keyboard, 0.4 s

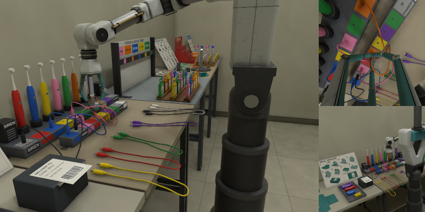R -268 318 946, 0 100 0, 95 0 -30, 2, tips 0 -7 199, 7 3 198, -6 4 198. Base. Camera 391, 0 31 95, 100 1 0

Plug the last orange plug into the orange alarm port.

> r6 x2 thumb 0 -5 2 index 5 2 2 middle -5 3 2
